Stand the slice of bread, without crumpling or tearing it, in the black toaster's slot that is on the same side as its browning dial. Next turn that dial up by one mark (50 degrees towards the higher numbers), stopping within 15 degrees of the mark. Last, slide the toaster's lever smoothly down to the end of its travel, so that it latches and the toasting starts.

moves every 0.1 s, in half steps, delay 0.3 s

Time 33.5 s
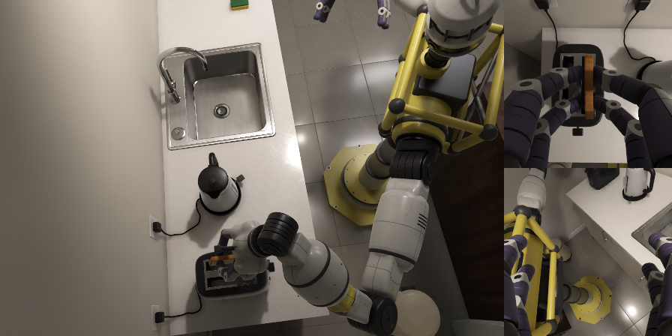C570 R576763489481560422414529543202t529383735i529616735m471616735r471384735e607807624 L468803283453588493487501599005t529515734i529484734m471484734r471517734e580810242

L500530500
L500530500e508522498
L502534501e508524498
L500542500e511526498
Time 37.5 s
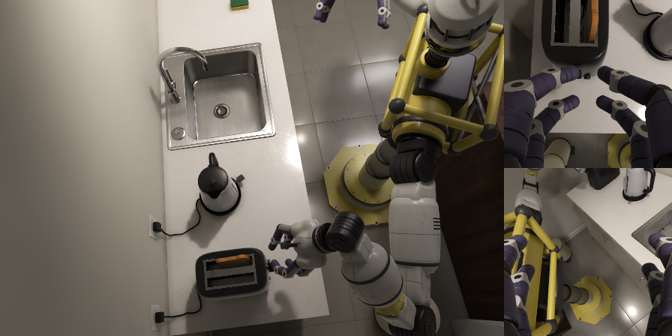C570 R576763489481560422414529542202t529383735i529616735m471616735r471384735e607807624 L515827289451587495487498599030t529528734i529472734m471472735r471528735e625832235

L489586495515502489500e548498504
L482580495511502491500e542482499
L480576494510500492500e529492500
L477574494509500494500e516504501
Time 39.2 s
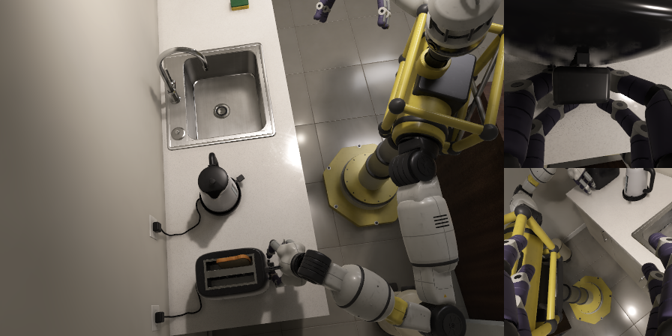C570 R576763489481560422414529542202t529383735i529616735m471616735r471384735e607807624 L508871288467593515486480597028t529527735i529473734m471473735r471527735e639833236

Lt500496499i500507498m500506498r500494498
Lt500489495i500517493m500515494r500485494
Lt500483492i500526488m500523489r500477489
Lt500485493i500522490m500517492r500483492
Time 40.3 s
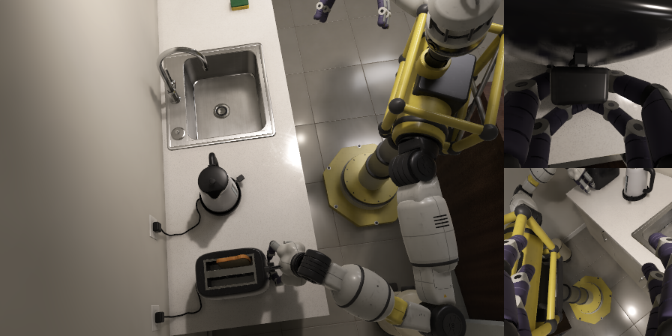C570 R576763489481560422414529543202t529383735i529616735m471616735r471384735e607807624 L508871288467593515487480597016t529520734i529479734m471490730r471510730e638833236

L498500503469500496500t500486495i500520493m500510496r500490496
L498500503467500495500t500487495i500519493
L497500505466500494500m500509496r500491496
L497502505465500495500t500487495i500518493m500508496
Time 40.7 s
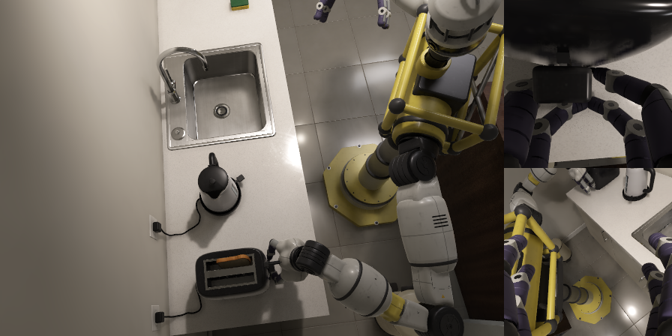C570 R576763489481560422414529543202t529383735i529616735m471616735r471384735e607807624 L508871288468595502486493599016t529520734i529479734m471490731r471510731e632828235

L498502503465500495500i500517494m500508497r500492497
L498502503466500494500t500488496i500516494m500507497r500493497
L498502503466500494500e414474509
L498502503466500494500i500515494
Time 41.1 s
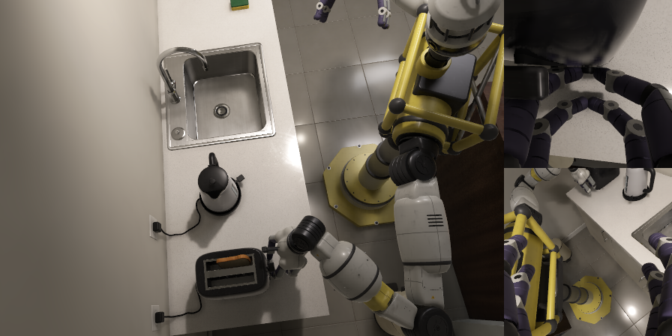C570 R576763489481560422414529543202t529383735i529616735m471616735r471384735e607807624 L508871288471593478487519597016t529521734i529479734m471490731r471511731e618820234

L496502502466500494500t500489496m500506498r500494498
L496502502467498495500i500513495m500505498r500495498
L497502501478498497500t500489496i500512496
L498502499488498497500t500490496i500511496m500504498r500496498
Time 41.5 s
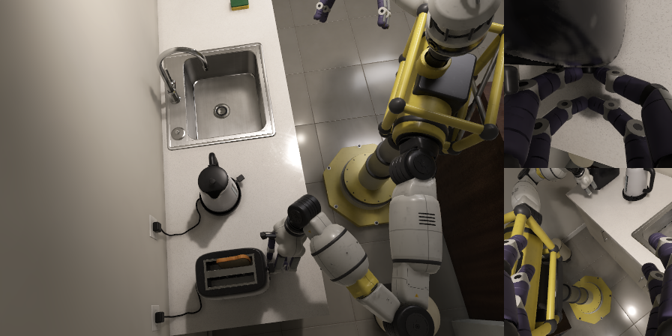C570 R576763489481560422414529543202t529383735i529616735m471616735r471384735e607807624 L508871288474586455489543589016t529521735i529479734m471490731r471511731e601814236

L498500499494500498500e481486504
L498500499496500499500i500510497m500503499r500497499e487482501
Re501500498 L498502499496498499500e488486504
L499502497496498499500i500511496m500504498r500496498
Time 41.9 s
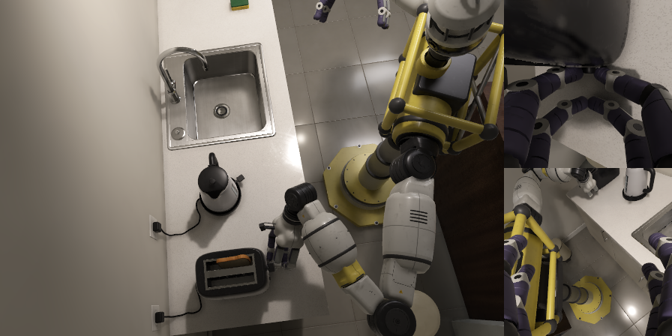C570 R576763489481560422414529542202t529383735i529616735m471616735r471384735e607807624 L508871288476579444489555583017t529522735i529480734m471489731r471511731e593812238

L498500496496500499500m500504498r500496498
L498500496494500498500
Le485466504
L498500499496498499500t500488496i500512496m500505498r500495498
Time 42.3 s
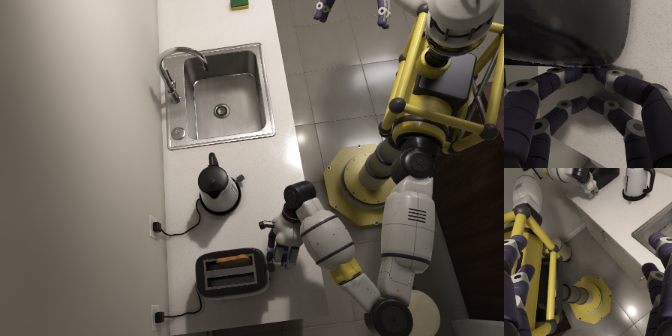C570 R576763489481560422414529543202t529383735i529616735m471616735r471384735e607807624 L508871288476577441489558581017t529522735i529479734m471489731r471511731e591809238

L498502499496498499500m500506498r500494498
L498502499494498498500
Lm500505498r500495498
L498502496496500499500
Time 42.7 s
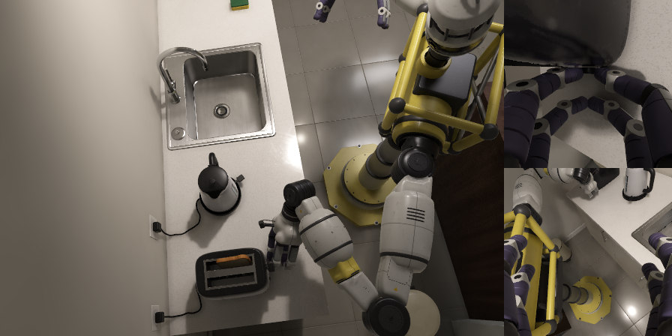C570 R576763489481560422414529542202t529383735i529616735m471616735r471384735e607807624 L508871288477575438490561579017t529522735i529480734m471489731r471511731e587806239

L498502496496500499500t501491496i499511496m500503499r500497499
Li499510496m500502499r500498499
hold
Li499511496m500503499r500497499
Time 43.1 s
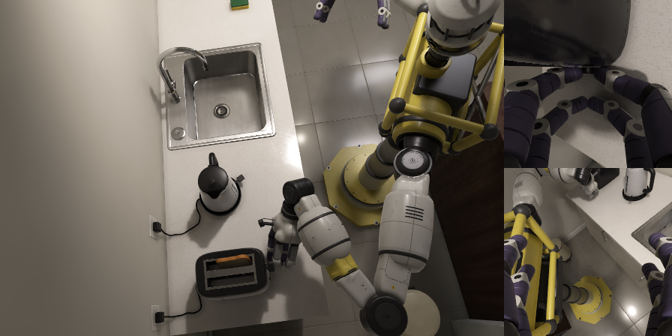C570 R576763489481560422414529543202t529383735i529616735m471616735r471384735e607807624 L508871288477574436490563577017t529521735i529479734m471489731r471511731e586804240

Lt500489496i499513495m500506498r500494498
Lt500491497i500511496m500505498r500495498e495474504
Lt500496499i500504499m500502499r500498499e495474504
Lt500501500i500499500m500499500r500501500e495474504
Lt500503500i500497500m500496500r500504500e495474504
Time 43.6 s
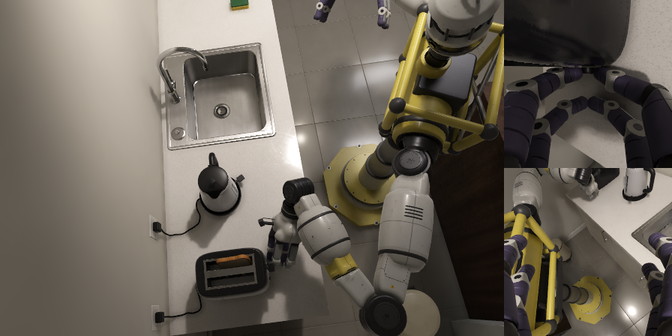C570 R576763489481560422414529543202t529383735i529616735m471616735r471384735e607807624 L508871288477573436490564576018t530522735i529478734m471489731r471511731e585803240

Lt500505500i500495500m500495500r500505500e495474504
Lt500505499i500494500m500490501r500510501e495476504
Lt500504500i500493501m500489503r500510503e495472504
L500500500t500501500i500494501r500509503
Lm500495502r500510504
L506498502t500499500i500494501m500497501r500511503
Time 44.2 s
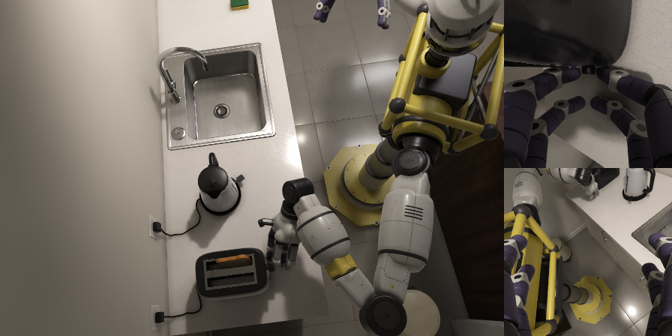C570 R576763489481560422414529543202t529383735i529616735m471616735r471384735e607807624 L507871288478573435490564576028t530528734i529474734m471479733r471518732e585801241

L514492500502500501500r500513503
L523478499508500503500i500494501r500514503e544468489
L525462495514502505500i500498500r500511502
L524446492523504506500i500503500r500503501
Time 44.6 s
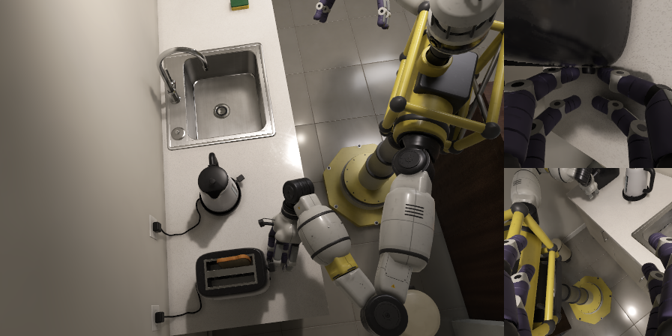C570 R576763489481560422414529543202t529383735i529616735m471616735r471384735e608807625 L509870288478573436489564576031t530527734i529471735m471474735r471523734e586799240

L521432487530504509500i500504500r500496499
L523428484535504512500i500504500r500494499
L521426483537504513500
L521424483537504513500
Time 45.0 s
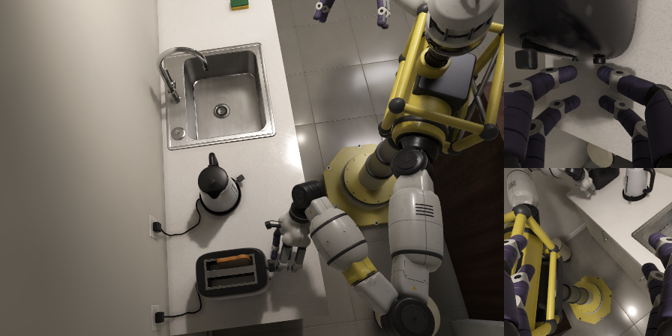C570 R576763489482560422414529542202t529383735i529616735m471616735r471384735e607807624 L513862288474579445489554583031t530527734i529470735m471474735r471533736e599790238

L517424482539502514500e646514505
L508424481539502514500e621530507
L497426479535502512500e586536505
L480438479529502510500
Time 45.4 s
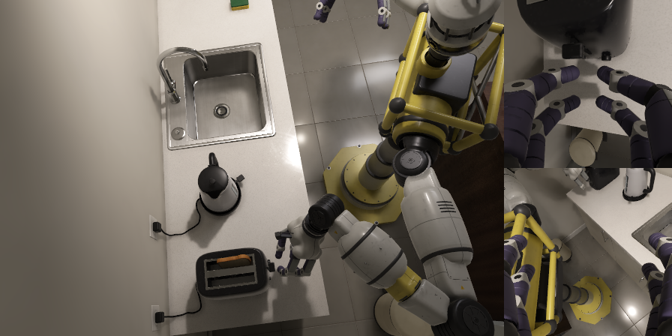C570 R576763489481560422414529542202t529383735i529616735m471616735r471384735e607807624 L518845285464589471487526596029t530527734i529473735m471474735r471528735e639782236

L466456482523500509500
L463478487514498505500
L471494492
L484502499
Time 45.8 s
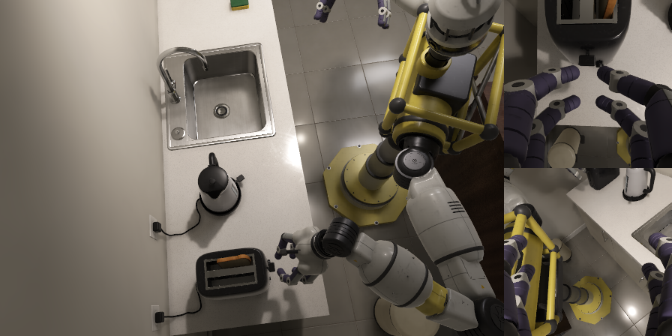C570 R576763489481560422414529542202t529383735i529616735m471616735r471384735e607807624 L514832282458590492487503599028t530527734i529473735m471474735r471527735e650788237

L493500500498500503500
hold
hold
L501504498t500497500i500504500m500504500r500496500
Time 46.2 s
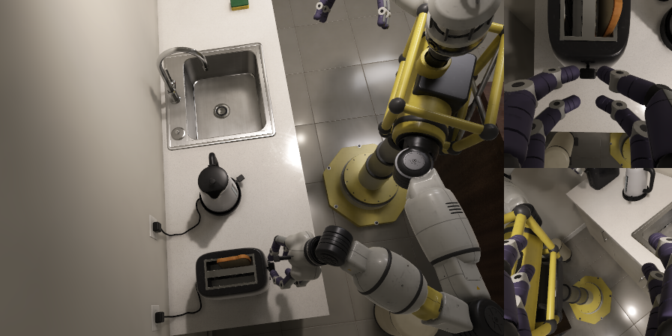C570 R576763489481560422414529543202t529383735i529616735m471616735r471384735e607807624 L510831281457590494487500599028t530527734i529473735m471474735r471527735e647788236

L501506498t500495500i500505500m500505500r500494500
L503510499i500505500m500505500
L503512499t500496500i500505500m500505500r500494500
L501514498t500496500i500505500m500505500r500494500
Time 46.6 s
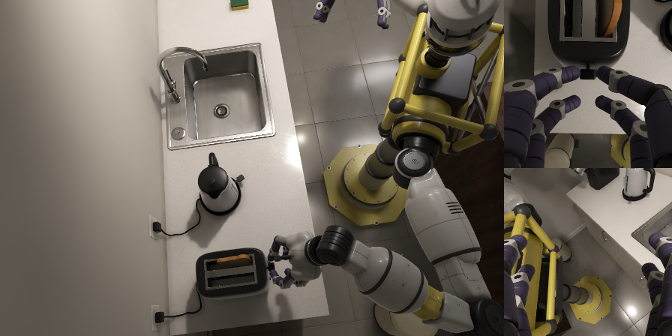C570 R576763489481560422414529543202t529383735i529616735m471616735r471384735e607807624 L510832281457590494487500599025t530526734i529475735m471475735r471526735e648789236

L501514498t500496500i500506500m500505500r500494500
L502516501t500496500i500506500m500505500r500494500
L502516501502502501500t500496500i500506500m500505500r500494500
L501520498t500496501i500506500m500505500r500494500e509508501
